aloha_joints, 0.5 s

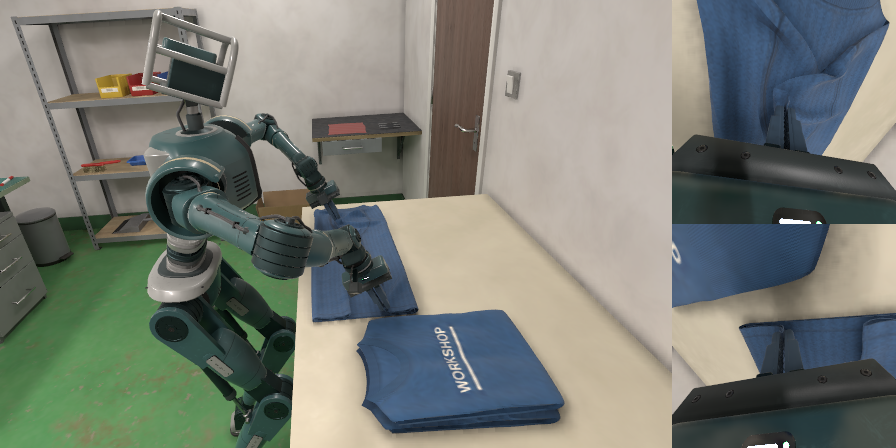R joints 92 52 -119 118 -130 59 -7, 461 -216 826, 43 -1 -90, -90 2 -43, 4. L joints 81 78 -107 136 -135 62 -21, 374 285 844, 43 -1 -90, 90 -3 43, 3. Torso joints 368. Base. Camera 325 -1045 1467, 3 90 -44, 100 -6 -6
[1.413, 1.361, -1.874, 2.370, -2.361, 1.087, -0.370, 0.03, 1.610, 0.900, -2.076, 2.064, -2.270, 1.038, -0.119, 0.04, 0.368, 0.000, 0.000, 0.000]

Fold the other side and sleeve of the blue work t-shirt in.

[1.513, 1.341, -1.895, 2.330, -2.274, 1.094, -0.418, 0.00, 1.605, 0.907, -2.077, 2.086, -2.287, 1.049, -0.103, 0.00, 0.368, 0.000, 0.000, 0.000]
